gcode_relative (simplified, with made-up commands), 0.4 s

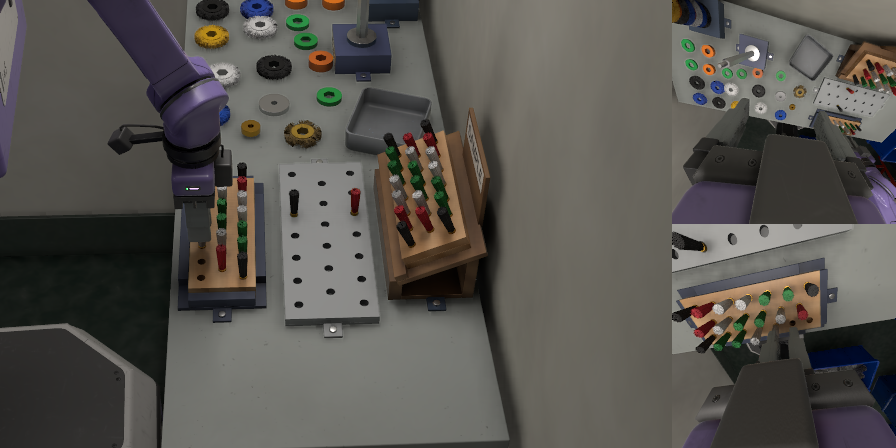R 356 -185 80, 1 0 -100, -6 -100 0, 17. L 601 159 338, 0 0 -100, 0 -100 0, 94. Base. Camera 377 -1230 1082, 11 71 -69, 99 -12 3

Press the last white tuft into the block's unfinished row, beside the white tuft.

T1 G91 G1 X8.8 Y2.2 Z20.8 A0.0 B0.0 C0.0 S18.1
